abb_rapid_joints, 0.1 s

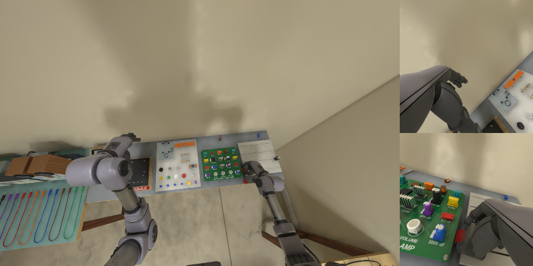R joints -18 17 92 36 -35 5, 359 -323 23, 3 36 -93, 99 -16 -3, 12, tips 15 26 124, 22 63 126, 5 44 69, -11 40 61, -27 38 55. L joints 8 -1 139 2 -106 -9, 427 264 373, 7 6 -100, -99 15 -5, 96, tips 15 12 123, 26 -105 124, 5 -106 125, -16 -106 122, -40 -102 103. Torso joints 738. Base. Head -6 64. Camera 221 -6 930, 43 -4 -90, -10 -100 0
T_ROB_R: MoveAbsJ [-18.4,17.2,91.7,35.9,-35.4,5.2], vmax, fine, tool0;
T_ROB_R: g_MoveTo 11.9;
T_ROB_R: Set_thumb [14.9,26.4,124.3];
T_ROB_R: Set_index [21.8,62.7,126.0];
T_ROB_R: Set_middle [5.0,43.8,68.9];
T_ROB_R: Set_ring [-11.4,40.1,60.8];
T_ROB_R: Set_little [-27.2,37.7,55.1];
T_ROB_L: MoveAbsJ [7.9,-0.9,138.8,1.8,-106.4,-9.2], vmax, fine, tool0;
T_ROB_L: g_MoveTo 96.0;
T_ROB_L: Set_thumb [15.0,12.2,123.0];
T_ROB_L: Set_index [25.9,-105.4,124.4];
T_ROB_L: Set_middle [5.0,-106.2,125.3];
T_ROB_L: Set_ring [-16.1,-106.3,121.7];
T_ROB_L: Set_little [-39.7,-101.9,103.2];
Set_torso [738.0];
Set_base [0.0,0.0,0.0];
Set_head [-5.7,64.3];

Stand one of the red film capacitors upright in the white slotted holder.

T_ROB_R: MoveAbsJ [-18.9,17.9,92.6,36.1,-35.7,5.9], vmax, fine, tool0;
T_ROB_R: g_MoveTo 0.0;
T_ROB_R: Set_thumb [15.9,32.7,123.1];
T_ROB_R: Set_index [20.8,55.6,123.9];
T_ROB_R: Set_middle [5.0,43.8,67.0];
T_ROB_R: Set_ring [-11.4,41.2,58.3];
T_ROB_R: Set_little [-27.1,38.7,53.6];
T_ROB_L: Set_thumb [15.0,11.9,123.1];
T_ROB_L: Set_little [-39.5,-102.2,103.5];
Set_base [-0.1,-0.2,0.0];
